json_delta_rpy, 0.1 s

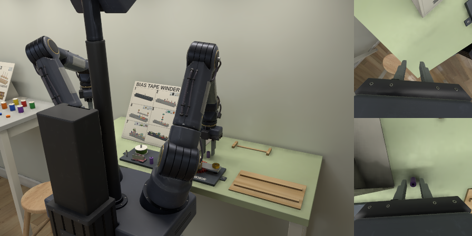R 441 -138 29, 0 0 -100, 0 -100 0, 32. L 354 449 151, 0 0 -100, -71 -71 0, 33. Base. Camera -662 -608 663, 81 46 -37, 48 -87 -2

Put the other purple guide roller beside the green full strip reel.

{}
